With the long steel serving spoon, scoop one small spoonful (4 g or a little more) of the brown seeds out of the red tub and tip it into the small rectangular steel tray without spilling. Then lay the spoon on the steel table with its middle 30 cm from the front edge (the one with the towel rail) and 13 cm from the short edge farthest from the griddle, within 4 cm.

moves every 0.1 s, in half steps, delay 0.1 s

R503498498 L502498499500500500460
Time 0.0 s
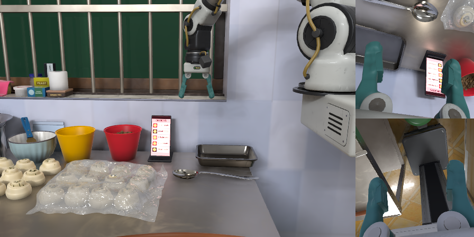C513 R617525481500600500600500494072e647435418 L513539473500600500400500505072e552438425

L503500498501494502460
R501498497 L505504497502486503460
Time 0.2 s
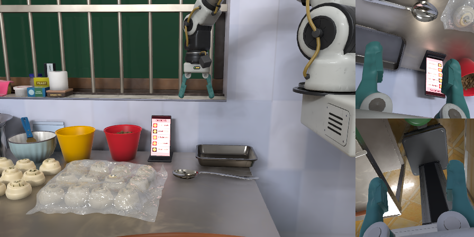C513 R617525481500600500600500494072e647435418 L513539473500600500400500505071e552438425

L506508498506470506466
L509514499511452510500
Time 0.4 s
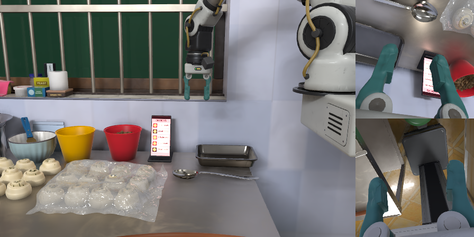C513 R617525481500600500600500494072e647435418 L513540473498600502400498493032e553437425

L513522498517434511500
L516526499522420512500
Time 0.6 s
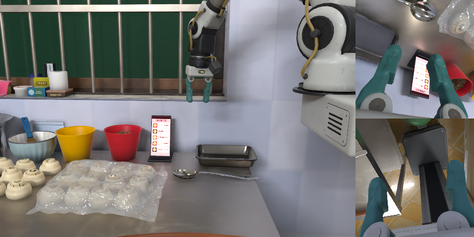C513 R617525481500600500600500494072e647435418 L515543473493600506405495470032e555437425

L517528501527412509500
L517532501532406508500
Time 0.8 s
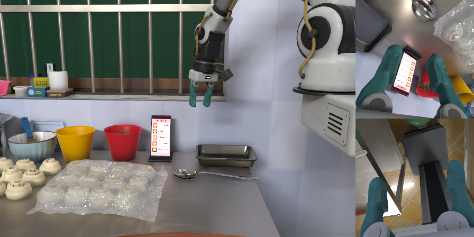C513 R617525481500600500600500494072e647435418 L516546473486598513420496440030e557437426

L516532499534406504500
L517532501539406501500
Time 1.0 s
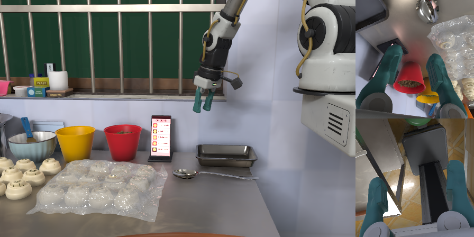C513 R617525481500600500600500494072e647435418 L517549473480597517438501421030e559437427

L517532501542408499500
L516532499544410498500
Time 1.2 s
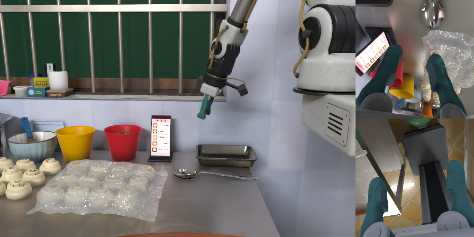C513 R617525481500600500600500494072e647435418 L519553474472593524477518404030e563438432

L516532499547412495500
L518532498552414492500
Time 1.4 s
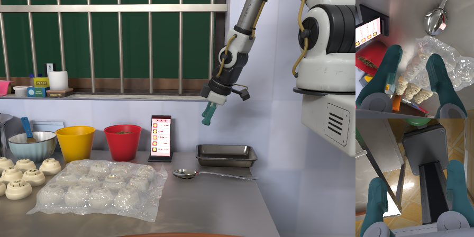C513 R617525481500600500600500494072e647435418 L521557474464589529509535407030e562440434

L518534498554416488500
L516534499557418484500
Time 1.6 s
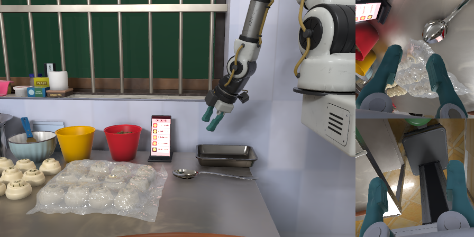C513 R617525481500600500600500494072e647435418 L522560474459585533532547418030e560441435

L516534499561420484500
L517532501563422483500
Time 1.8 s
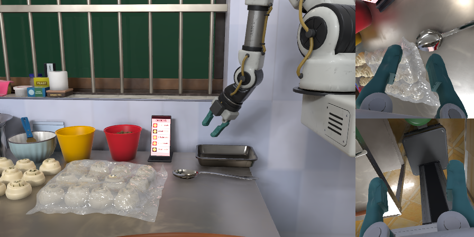C513 R617525481500600500600500494072e647435418 L524565474451578538561562451030e552447440

L517532501565426479500e459558539
L516534499567428478500
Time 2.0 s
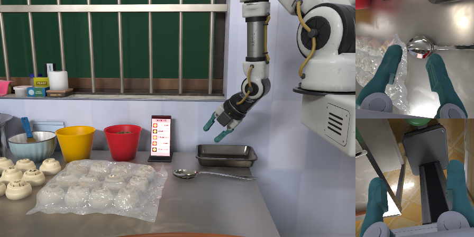C513 R617525481500600500600500494072e647435418 L525568474445573541575565486030e548453444

L515532497563434480500
L512530497557440482500
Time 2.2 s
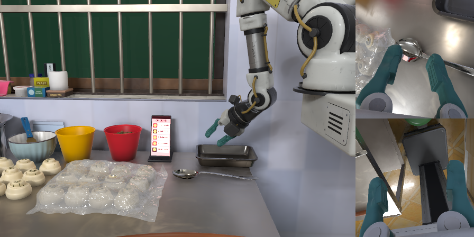C513 R617525481500600500600500494072e647435418 L526571474441568543579560512030e546456446

L511528498551444483500
L511528498544446483500
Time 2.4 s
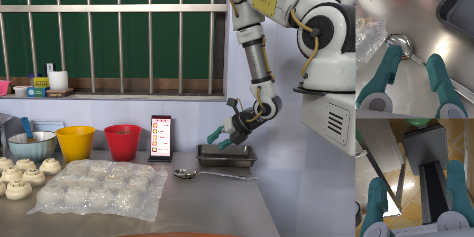C513 R617525481500600500600500494072e647435418 L528575474435563542575546547030e540467450

L509528496538446485500
L508528495536444489500
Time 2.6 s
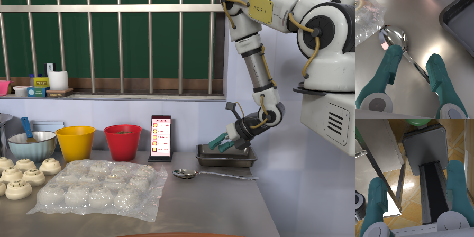C513 R617525481500600500600500494072e647435418 L528578474431561539569537563030e539470451

L508528495532442494500
L508526495528442496500
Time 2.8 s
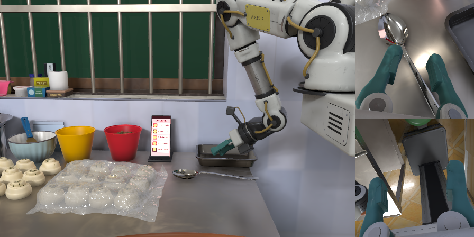C513 R617525481500600500600500494072e647435418 L529581474426559532554525580030e537477452

L507524493527446497500
L507522493524452501500
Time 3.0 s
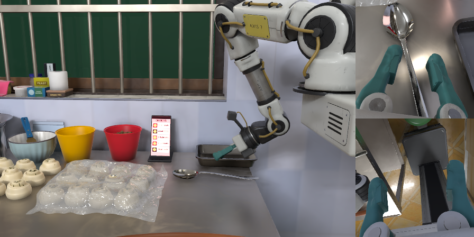C513 R617525481500600500600500494072e647435418 L530585473420557519531513594030e536485454

L506520494519458504500
L506516494516464506500
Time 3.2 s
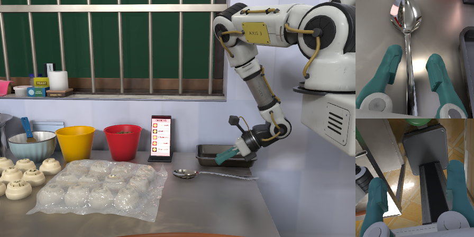C513 R617525481500600500600500494072e647435418 L530587473418556512519507598030e536488454

L505512497512472507500e502540503
L503506498508482504500e489534495
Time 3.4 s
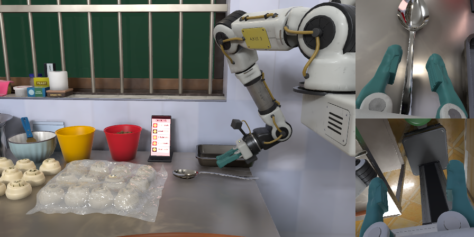C513 R617525481500600500600500494072e647435418 L531589472415553504506502600030e536493455

L502502496504490502500
hold
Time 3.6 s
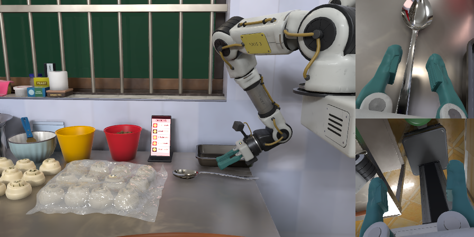C513 R617524481500600500600500494072e647435418 L531589472414552500500500600030e535497454

Le495510496
hold
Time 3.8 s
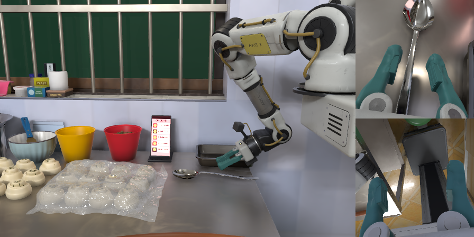C513 R617525481500600500600500494072e647435418 L531590472414552499499500600030e535497455

hold
hold
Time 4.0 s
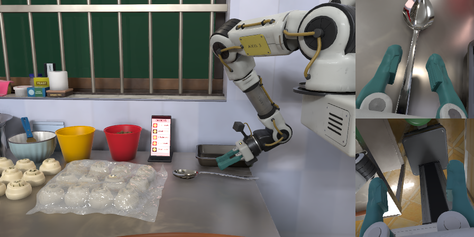C513 R617525481500600500600500494072e647435418 L531590472414552500500500600030e534498454

L502498499
hold
L503496498
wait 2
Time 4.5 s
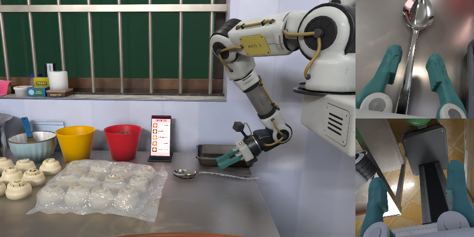C513 R617525481500600500600500494072e647435418 L531589472414552500500500600030e534498454

hold
L502500499
L501504497
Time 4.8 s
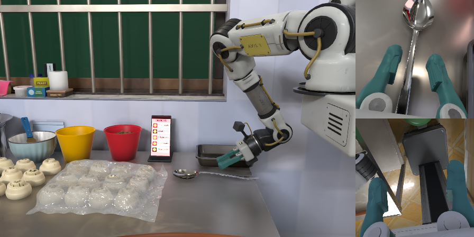C513 R617525481500600500600500494072e647435418 L531589472414552500500500600030e534498454

L501508497501500502500
L502510499
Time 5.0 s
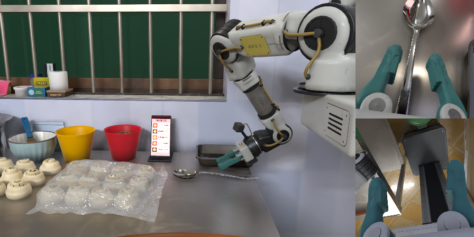C513 R617525481500600500600500494072e647435418 L531591472414551500500500600030e535499454

L502510499
L501510497
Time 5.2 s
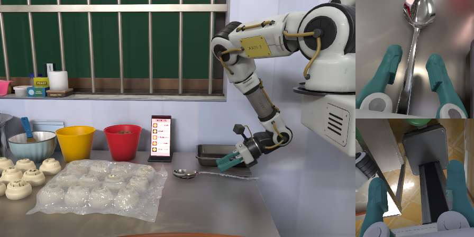C513 R617525481500600500600500494072e647435418 L531592472414551500500500600030e535500454

L501508497e494516494
L502508499e494516494
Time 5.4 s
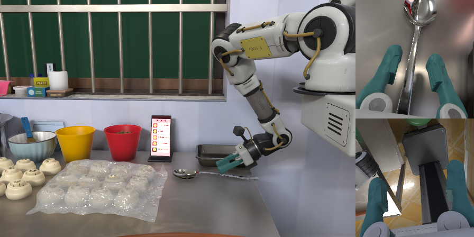C513 R617525481500600500600500494072e647435418 L531593472414551500500500600030e535502454

L502508499e503512501
L502508499
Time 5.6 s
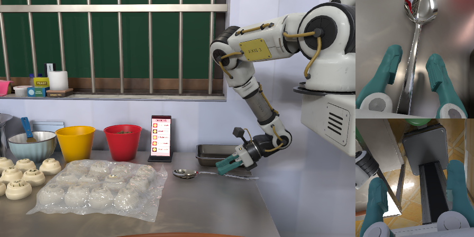C513 R617525481500600500600500494072e647435418 L531594472414551500499500600030e534502454

L503508498
L503510498
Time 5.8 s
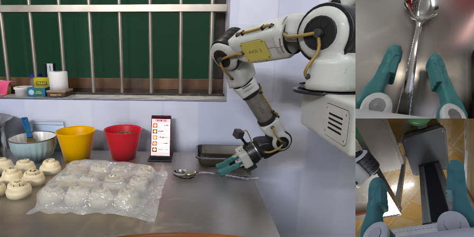C513 R617525481500600500600500494072e647435418 L531595472414551500500500600030e535503454

L501508497
L501508497
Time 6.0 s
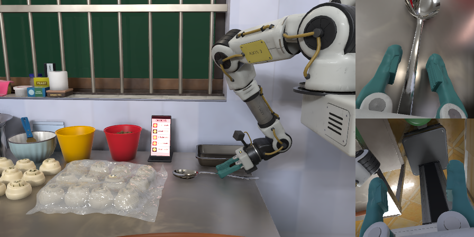C513 R617525481500600500600500494072e647435418 L531596472414551500500500600030e535504454

L502508499
L502508499
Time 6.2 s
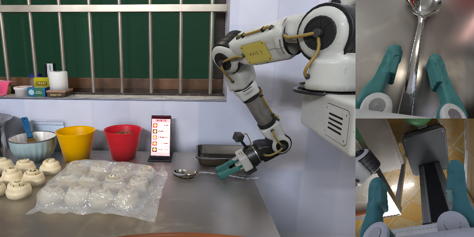C513 R617525481500600500600500494072e647435418 L531597472414551500500500600030e535505454

L502508499
L502510499
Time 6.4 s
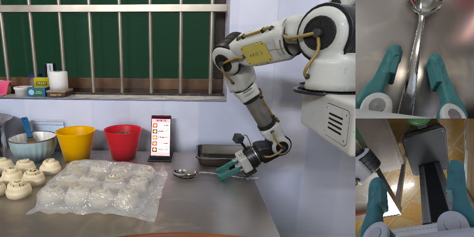C513 R617525481500600500600500494072e647435418 L531599472414551500500500600030e536506454

L501510497
L502498499
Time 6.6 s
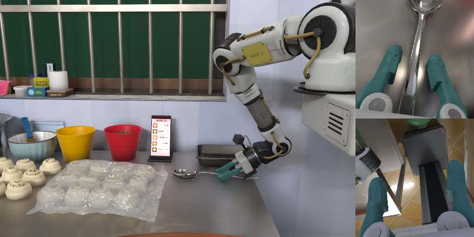C513 R617524480500600500600500494072e647435418 L531599472414550500500500600030e536507454

hold
hold
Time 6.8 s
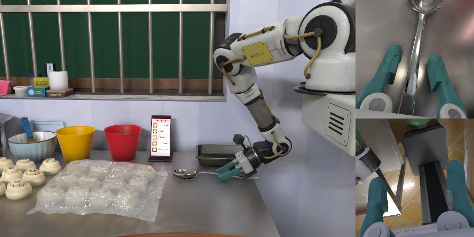C513 R617525481500600500600500494072e647435418 L531599472414551500500500600030e536507454

hold
hold
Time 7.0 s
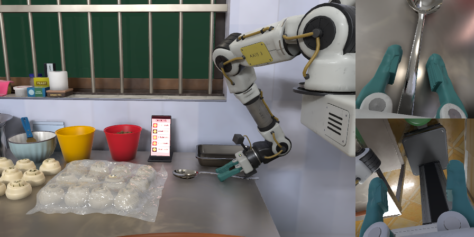C513 R617525481500600500600500494072e647435418 L531599472414551500500500600030e536507454

hold
L501498497500498500479
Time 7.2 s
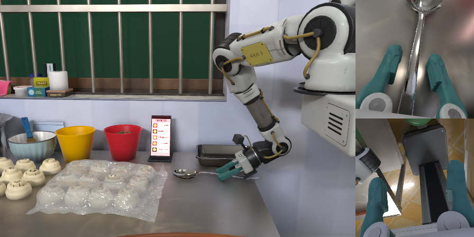C513 R617525481500600500600500494072e647435418 L531599472414551500500500600030e536506454

hold
hold
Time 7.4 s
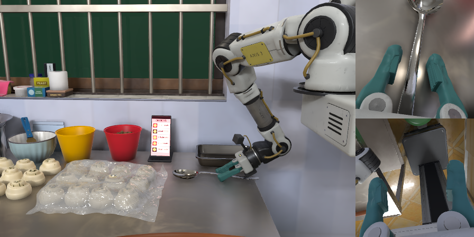C513 R617525481500600500600500494072e647435418 L531599472414551499499500600022e536507454

hold
L502498499500500500497
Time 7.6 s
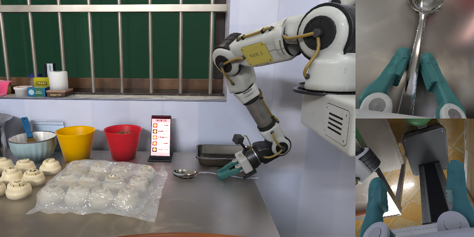C513 R617525481500600500600500494072e647435418 L531599472414551499499500600011e536507454

hold
hold
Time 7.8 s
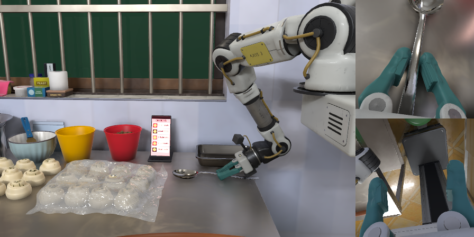C513 R617525481500600500600500494072e647435418 L531599472414551499499500600010e536507454

hold
L502490496502502499500
L502480496502504499500
L502468499
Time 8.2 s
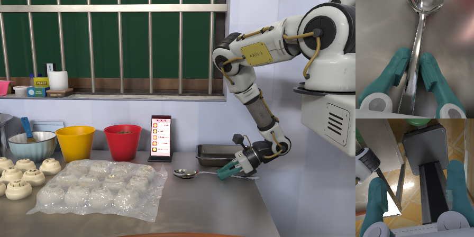C513 R617525481500600500600500494072e647435418 L531598472414552500500499600010e535505454

L499458498
L493450500500502500500
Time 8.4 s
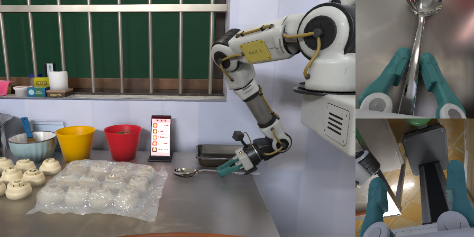C513 R617525481500600500600500494072e647435418 L531595472415552501501499600010e535503454

L482446502500508500500
L457438507500522500500
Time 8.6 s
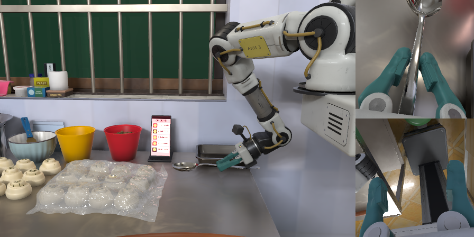C513 R617525481500600500600500494072e647435418 L530589472415552502502499600010e532495452

L432432509500534500500
L416430510500542500500
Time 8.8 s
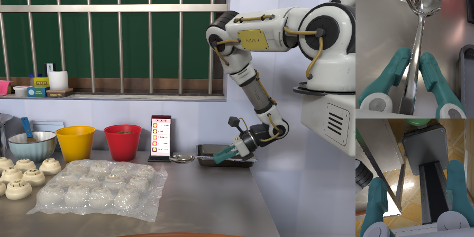C513 R617525481500600500600500494072e647435418 L526584473415553508509499600010e530491451

L408432513499546498500e461406425
L408440513499546498500e459420412
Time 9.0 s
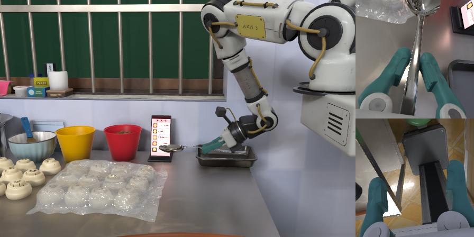C513 R617525481500600500600500494072e647435418 L517577475418553521524499597010e527480445

L409446512499546498500e476426416
L412454512498546497500e478442412
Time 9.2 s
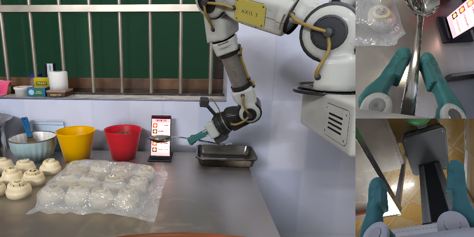C513 R617525481500600500600500494072e647435418 L504569476425555537544499590010e521467431

L417460512496544493500e478456409
L416464510495544492500e479468406
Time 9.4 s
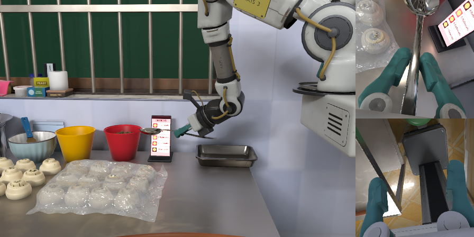C513 R617525481500600500600500494072e647435418 L497566478431556546555500583010e520464426

L415466508493546493500e478488409
L421472507493542493500e475508414
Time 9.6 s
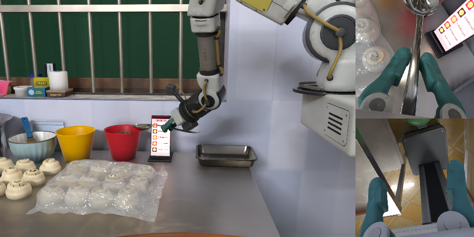C513 R617525481500600500600500494072e647435418 L486562479444560557571500570010e517460412

L430476506494536494500e475520425
L447480504495526496500e479522447
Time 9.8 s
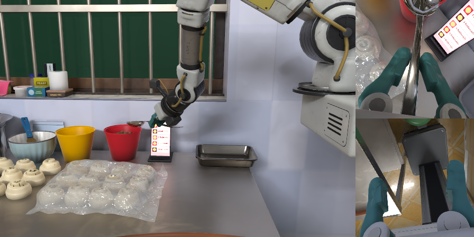C513 R617525481500600500600500494072e647435418 L479560480452563561579500561010e516460408

L466484503496518498500e484520465
L484490501e491514482
